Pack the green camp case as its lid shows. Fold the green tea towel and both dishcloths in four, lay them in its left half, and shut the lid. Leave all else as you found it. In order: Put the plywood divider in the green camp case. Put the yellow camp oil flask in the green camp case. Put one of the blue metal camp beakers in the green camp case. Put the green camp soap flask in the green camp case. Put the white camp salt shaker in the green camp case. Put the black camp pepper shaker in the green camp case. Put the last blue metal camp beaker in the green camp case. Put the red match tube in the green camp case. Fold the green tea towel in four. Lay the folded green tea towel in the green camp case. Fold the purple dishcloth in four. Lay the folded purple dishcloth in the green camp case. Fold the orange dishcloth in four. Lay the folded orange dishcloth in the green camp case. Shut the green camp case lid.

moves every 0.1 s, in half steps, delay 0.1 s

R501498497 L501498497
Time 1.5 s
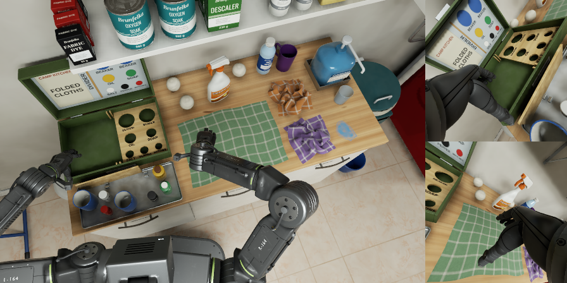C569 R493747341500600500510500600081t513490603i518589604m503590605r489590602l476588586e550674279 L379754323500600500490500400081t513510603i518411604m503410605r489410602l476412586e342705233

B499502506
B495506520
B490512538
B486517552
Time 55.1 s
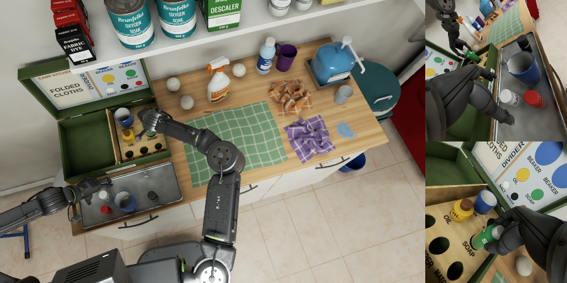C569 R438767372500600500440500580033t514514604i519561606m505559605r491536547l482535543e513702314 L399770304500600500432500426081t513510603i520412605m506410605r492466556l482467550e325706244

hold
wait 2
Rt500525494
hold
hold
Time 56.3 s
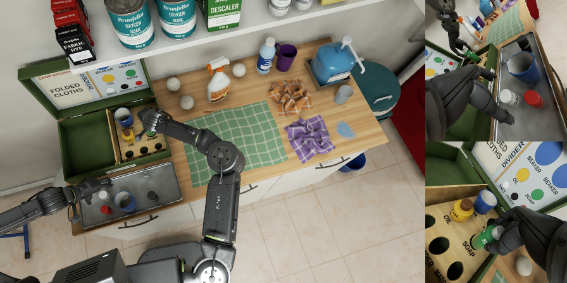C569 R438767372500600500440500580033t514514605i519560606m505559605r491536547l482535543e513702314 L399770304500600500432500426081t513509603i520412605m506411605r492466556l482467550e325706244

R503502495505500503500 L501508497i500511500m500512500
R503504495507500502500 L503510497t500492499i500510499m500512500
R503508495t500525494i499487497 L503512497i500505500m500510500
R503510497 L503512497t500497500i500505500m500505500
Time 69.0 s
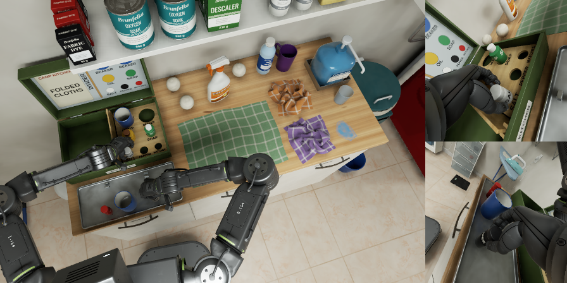C569 R445779304500600500400500505024t512519604i520555605m505556605r492534553l482533548e538709306 L417778348500600500469500405042t513488605i520434605m505434606r491466553l481466548e353710282

Rr500500498l500500498
Lr500500502l500501501
Rt503521494i498488496r500500498l500500498
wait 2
R499488498r500501498l500501499 L499480498
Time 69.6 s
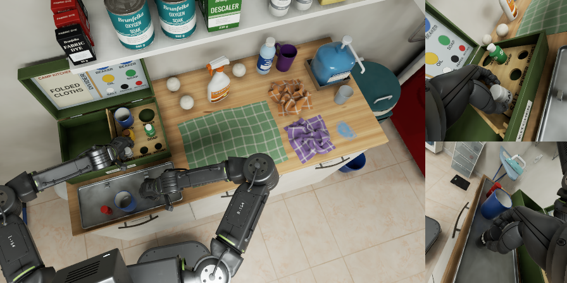C569 R445779304500600500400500505024t512519604i520555606m505555605r492534550l482533545e538709306 L417778348500600500469500405042t513488605i520434605m505434606r491466555l482467550e353710282

R499476498 L499460498
R499460498 L499436496
R501452497 L495422491498502501500
R501446497 L480426477498506501500
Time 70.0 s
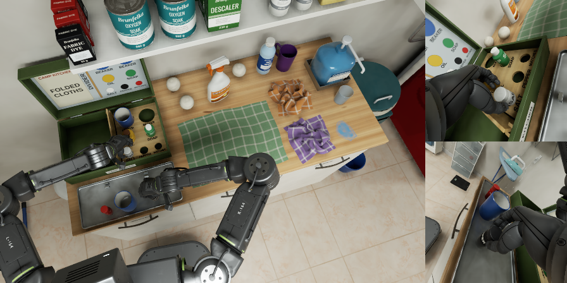C569 R445776304500600500400500505024t512519604i520555606m505555605r492535548l482534544e539707306 L417773348500600500470500405042t513488605i520434605m505434605r491466555l482467550e352707281

R502444499r500501499l500501499 L464440461500512500500e460466463
R503446510500504500500 L447460448500518500500e447474448
R505448522500510500500 L440472440500520500500
R512454536500514500500 L437480436500522500500
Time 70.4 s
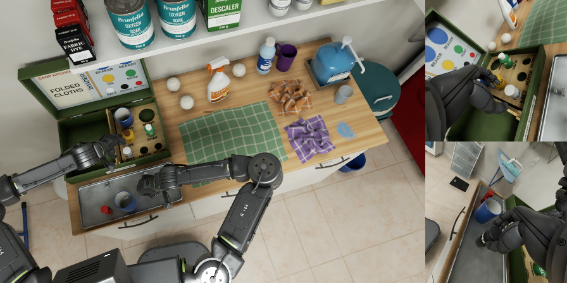C569 R446766305500600500400500506024t512519604i520555606m505555605r492535547l482535543e540701304 L412762343500600500464500407042t513488605i520434605m505434605r491466555l482467550e346701275

R515458546500516500500 L436482435500520500500
R514464554500520500500e510480491 L436484435498520501500
R505468561502522499500 L437484436498522501500
R490480573502530499500 L444488438498526501500
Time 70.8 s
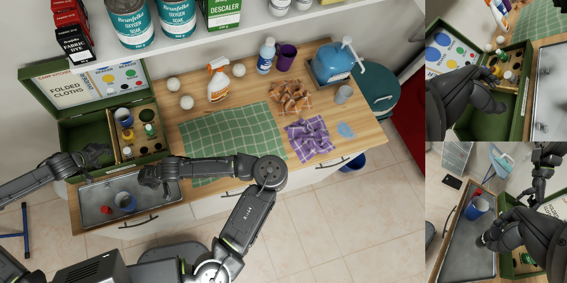C569 R448759312500600500401500515023t512519604i520555606m505555605r492536547l482535543e543698302 L401758332500600501453501412042t513488605i520434605m505434605r491466555l482467550e335700262

R472490583502536499500 L449490441500528500500
R460498591500540500500 L456494443500532500500
R455500595500542500500e435492532 L459496446498534501500
R453500595502544499500 L462498447498534501500
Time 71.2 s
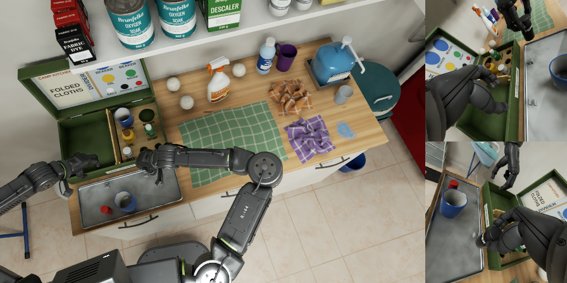C569 R444756327500600500406500534023t512519604i520555606m505555605r492536547l482535543e538696305 L392756321500600501439501421042t513488605i520434605m505434605r491466555l482467550e327702248

R455500593503544501500 L464498447498534501500
R456504590503544501500 L465496446500534500500
R460510583503540501500t504522493m499492497 L465496446500534500500
R470526562502530499500 L465496446498534501500
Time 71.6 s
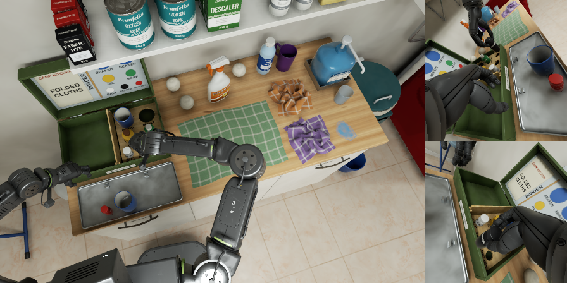C569 R436756343500600499418501558023t512519604i520555606m505555605r492536547l482535543e526696310 L385756312500600501424500435042t513488605i520434605m505434605r491466555l482467550e324704238

R481540538e458520514 L464498447498534501500
R493548517503508501500e476524510 L467498452498532501500
R499544504t502520494e487522506 L473498456498528501500
R502536499 L480496464498522501500
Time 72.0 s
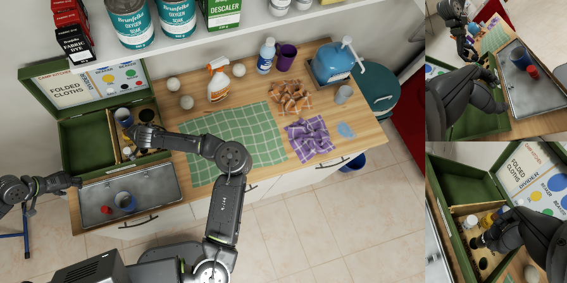C569 R431762352501600499427501568023t514520604i520556606m504555605r492536547l482535543e518699313 L378756303500600501412500452042t513488605i520434605m505434605r491466555l482467550e322707229

R503528497500500500500 L485498473500516500500
hold
hold
L501498497
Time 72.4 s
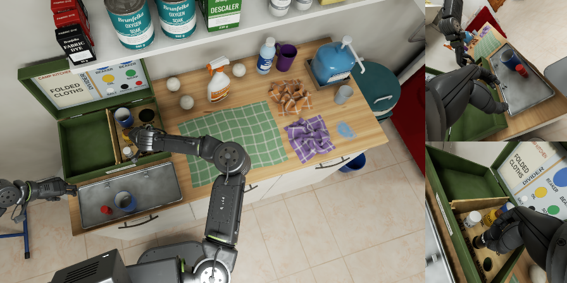C569 R431768352500600499427501568023t514520604i520556606m504555605r492536547l482535543e517702313 L375755299500600501407500462042t513488605i520434605m505434605r491466555l482467550e322707225

L503498497498500501500
hold
Rt501520494
hold
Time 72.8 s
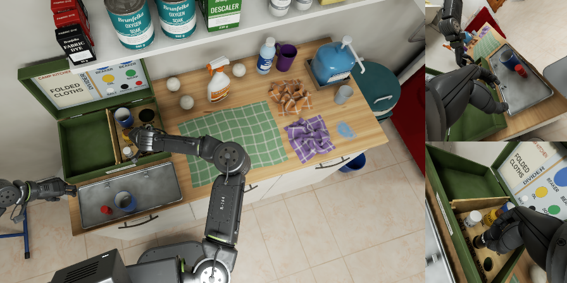C569 R431768352500600499427501568023t514520604i520556606m504555605r492536547l482535543e517702313 L375755298500600500407500462042t513488605i520434605m505434605r491466555l482467550e322707225

hold
R504498499
L504498499
hold
hold
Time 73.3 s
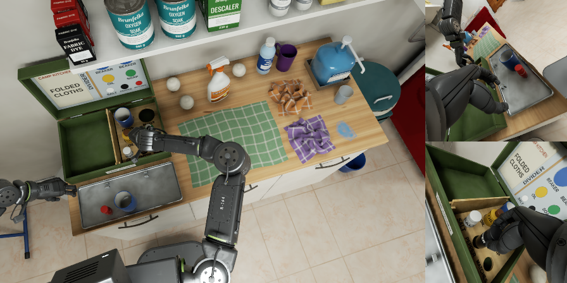C569 R432768352500600499427501568023t513520604i520556606m504556605r492536547l482535543e517702313 L375755298500600500407500462042t513488605i520434605m505434605r491466555l482467550e322707225

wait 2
R504500499501500502500t500520494
R504502499499500504500
R506504498498500507500
R506504498499500509500
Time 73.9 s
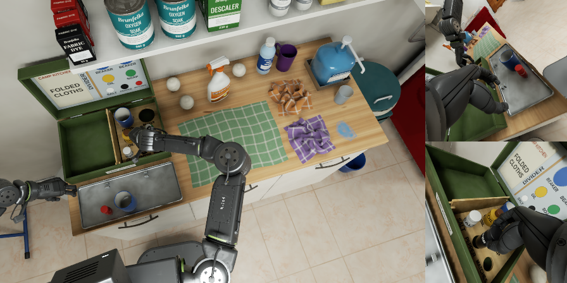C569 R432768352499600499427500568023t512520604i520556606m504556605r492536547l482535543e518702313 L375755298500600500407500462042t513488605i520434605m505434605r491466555l482467550e322707225

R506504498499500509500
R504506499499500509500
R503508497
R501510497
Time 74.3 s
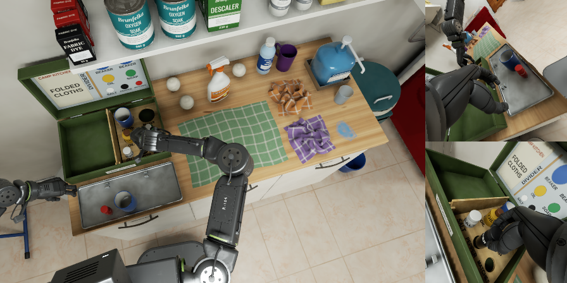C569 R432769353494600498427497568023t511520604i520556606m504556605r492536547l482535543e520704313 L375755298500600500407500462042t513488605i520434605m505434605r491466555l482467550e322707225

R501510497
R502512499
R503512497t503520494i498487495m501491497
R503512497
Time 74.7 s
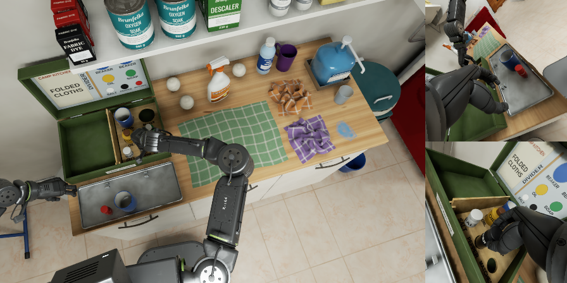C569 R432771353493600498427496568023t511520604i520556606m504556605r492536547l482535543e520705313 L375755298500600500407500462042t513488605i520434605m505434605r491466555l482467550e322707225

R503512497
R502512499
R502510499
R501510497
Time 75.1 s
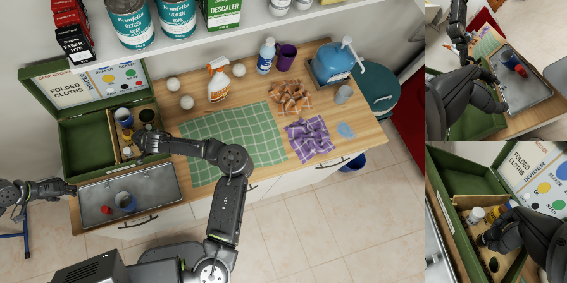C569 R432774352493600498427496568023t512520604i520555605m506556605r492536547l482535543e520707313 L375755298500600500407500462042t513488605i520434605m505434605r491466555l482467550e322707225

R503512497
R503512497
R503512497
R501510497
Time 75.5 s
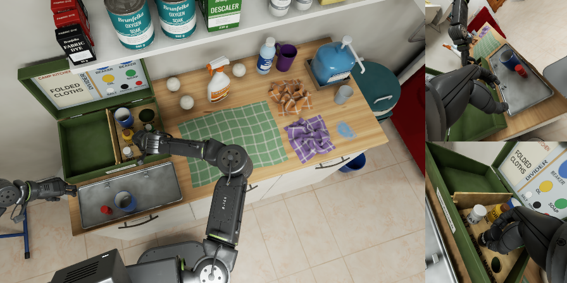C569 R432776352493600498427496568023t512520604i520555605m506556605r492536547l482535543e519708313 L375755298500600500407500462042t513488605i520434605m505434605r491466555l482467550e322707225

R501510497t504520494i498487496m499491497
R502510499
hold
R504504499
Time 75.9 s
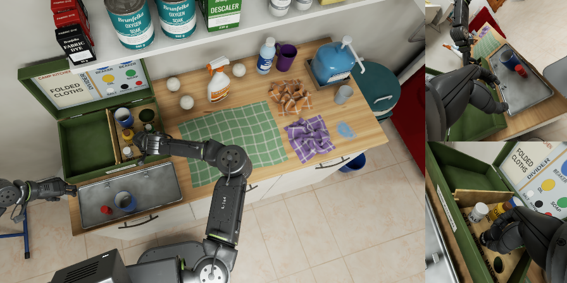C569 R432778352493600498427496568023t513520604i520556605m505556605r492536547l482535543e519710313 L375755298500600500407500462042t513488605i520434605m505434605r491466555l482467550e322707225

R503504497
hold
R502498499
R504498499
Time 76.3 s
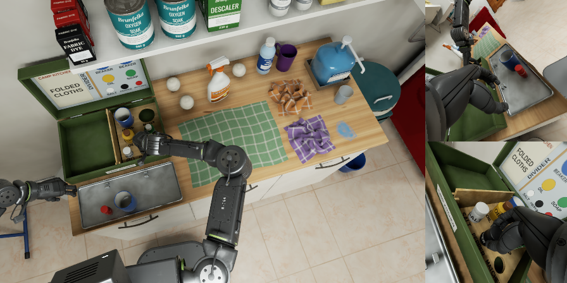C569 R432778352493600498427496568023t513520604i520556605m505555605r492536547l482535543e519710313 L375755298500600500407500462042t513488605i520434605m505434605r491466555l482467550e322707225

hold
hold
hold
hold
Rt501516496i499489497m500493498
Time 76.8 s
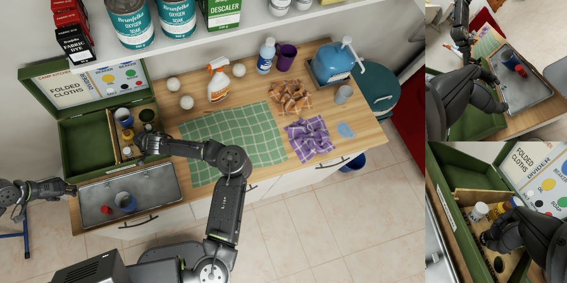C569 R432778352493600498427496568023t513520604i520556605m505555605r492536547l482535543e519710313 L375755298500600500407500462042t513488605i520434605m505434605r491466555l482467550e322707225

Rt500506499i500496499m500497499
Rt500499500i500501500m500501500
Rt500499500
Rt500499500i499502500m500502500
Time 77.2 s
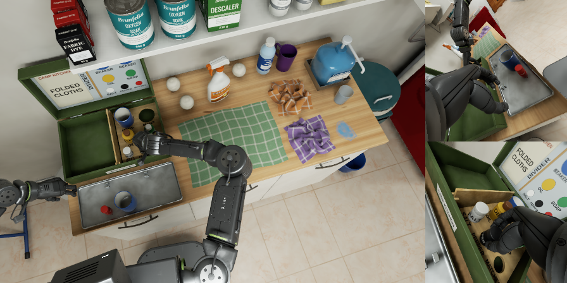C569 R432778352493600498427496568027t513518604i520557605m505557605r492536547l482535543e519710313 L375755298500600500407500462042t513488605i520434605m505434605r491466555l482467550e322707225

Rt500498500i499502500m500502500
Rt500496500i500506500m500506500r500500501l500500501
Rt500494500i500508500m500508500l500500502
Rt500496500r500499505l500499502
Rr500499503l500498505
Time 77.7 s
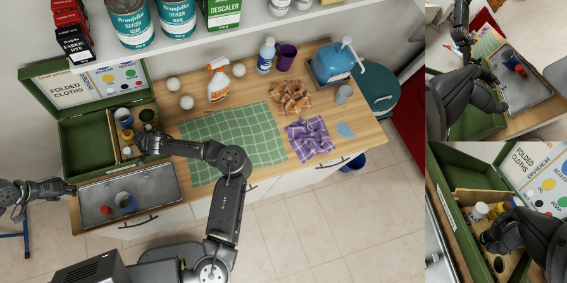C569 R432778352493600498427496568036t513514604i520563606m505563605r492536548l482535544e519710313 L375755298500600500407500462042t513488605i520434605m505434605r491466555l482467550e322707225

Rm501501500l500499503
Rr500500502
Rl500500501
hold
Rr500499503l501499502
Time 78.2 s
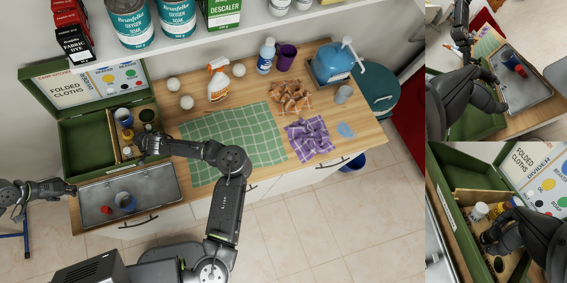C569 R432778352493600498427496568042t513512604i520566605m506566605r492535553l481533548e519710313 L375755298500600500407500462042t513488605i520434605m505434605r491466555l482467550e322707225

hold
hold
Rl500500501
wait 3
R501490497
R501476497501500497500
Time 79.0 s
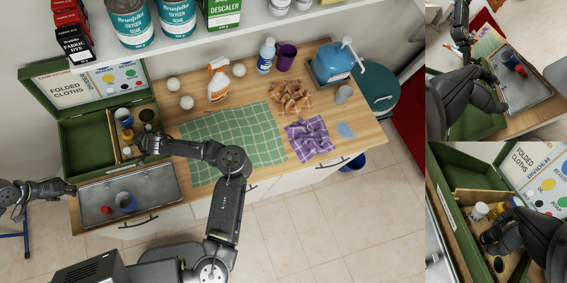C569 R432778352493600498427496568042t513512604i520566605m506566605r492534555l482533550e519710313 L375755298500600500407500462042t513488605i520434605m505434605r491466555l482467550e322707225

R501460497501500496500
R501450497502500493500
R501450497502500493500
R501454497502498493500
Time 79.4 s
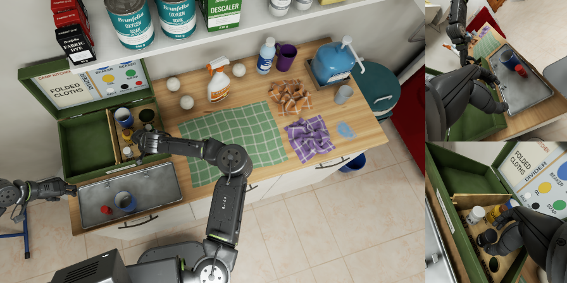C569 R432773352495600499427498568042t513512604i520566605m506566605r492534555l482533550e519707313 L375755298500600500407500462042t513488605i520434605m505434605r491466555l482467550e322707225

R501462497
R501470497501500496500
hold
hold
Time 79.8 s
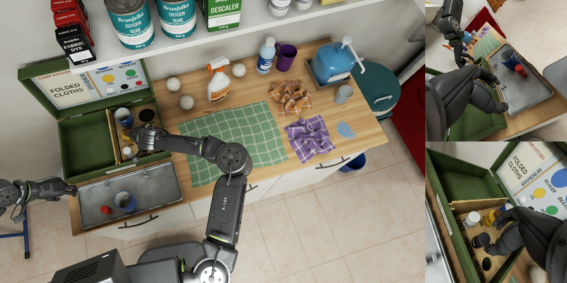C569 R432766352499600499427500568042t513512604i520566605m506566605r492534555l482533550e519702313 L375755298500600500407500462042t513488605i520434605m505434605r491466555l482467550e322707225

hold
hold
R499494479500494500500t500495500i500505500m500505500
R495490460502490499500t500490500i500511500m500511500e501484497
R491486435502484499500t500485500i500515500m500516500e505480496
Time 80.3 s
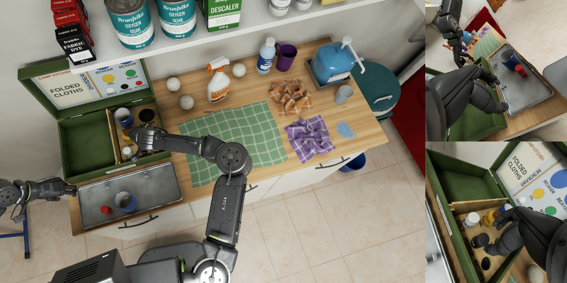C569 R432765352500600499426500568043t513511604i520567606m506567605r492534555l482533550e519702313 L375755298500600500407500462042t513488605i520434605m505434605r491466555l482467550e322707225

R488484420500482500500t500483499i500514500m500517500
R487482410500478500500t500486499i500510500m500514500
R486482408500478500500i500507499
R485486408500478500500
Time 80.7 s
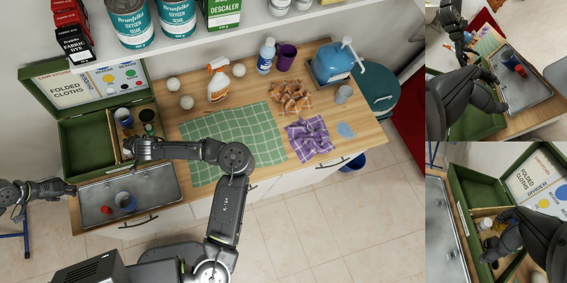C569 R430762339500600500420500560081t513492604i520586605m506587606r492534555l482533550e520698312 L375755298500600500407500462042t513488605i520434605m505434605r491466555l482467550e322707225

R483490409500482500500
R480498408500484500500
R478502408498486501500e478498505
R478506406498486501500e475498506
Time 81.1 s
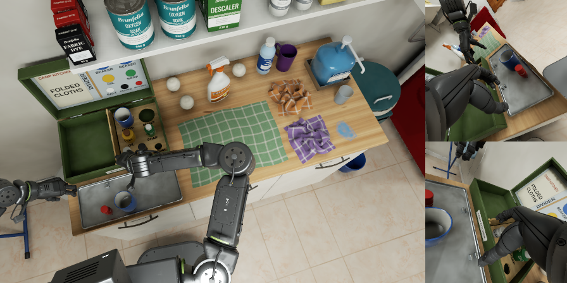C569 R426761323500600501413499550081t513489603i520589604m506590606r492534555l482533550e520698312 L375755298500600500407500462042t513488605i520434605m505434605r491466555l482467550e322707225

R478508408498486501500
R479510410500486500500
R481514416500488500500
R486520437500492500500
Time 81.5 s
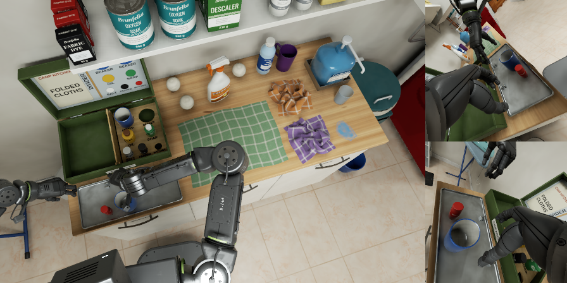C569 R422762307500600501409500542081t513489603i520589604m506590606r492534555l482533550e515698313 L375755298500600500407500462042t513488605i520434605m505434605r491466555l482467550e322707225

R491528461
R499528484
R502522493
R503512497
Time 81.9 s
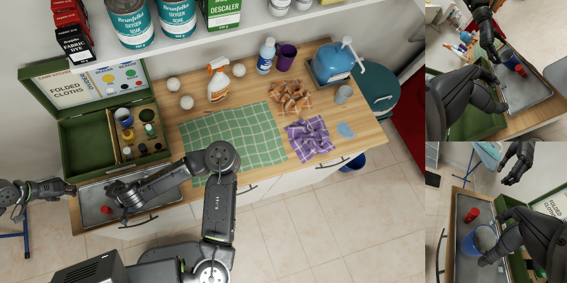C569 R420766299500600501408500539081t513489603i520589604m506590606r492534555l482533550e510702314 L375755298500600500407500462042t513488605i520434605m505434605r491466555l482467550e322707225

hold
hold
R502500499
hold
hold
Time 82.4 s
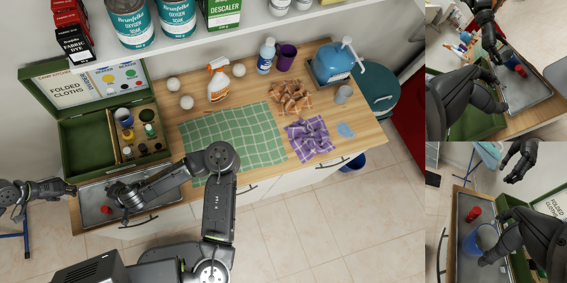C569 R420768299500600501408500539081t513489603i520589604m506590606r492534555l482533550e510703315 L375755298500600500407500462042t513488605i520434605m505434605r491466555l482467550e322707225

hold
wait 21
R501506497
R502514499
R502524499498500501500
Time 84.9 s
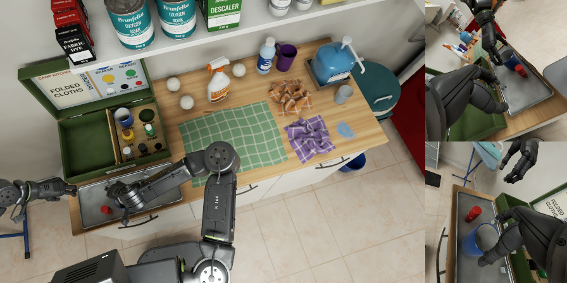C569 R420769299500600501408500539081t513489603i520589604m506590606r492534555l482533550e510704315 L375755298500600500407500462042t513488605i520434605m505434605r491466555l482467550e322707225

R504528499e494514500
R504530499e496514501
R504526499e494516500
R502520499
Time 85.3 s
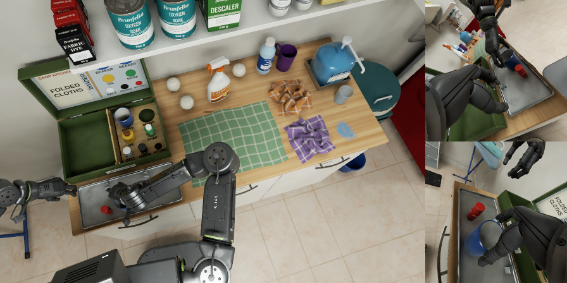C569 R420774299500600500408500539081t513489603i520589604m506590606r492534555l482533550e509706315 L375755298500600500407500462042t513488605i520434605m505434605r491466555l482467550e322708225

R501514497
R501508497
hold
hold
